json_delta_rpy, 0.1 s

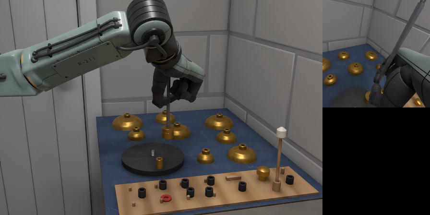R 633 -20 151, -8 33 -94, 89 44 8, 0, tips 22 43 128, 26 65 131, 8 54 75, -14 52 68. Base. Camera 410 -749 400, 26 91 -32, 96 -27 0

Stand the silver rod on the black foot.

{"arm": {"position": {"x": -9.4, "y": 5.7, "z": -5.8}, "rotation": {"roll": 0.1, "pitch": -0.3, "yaw": 2.1}}}
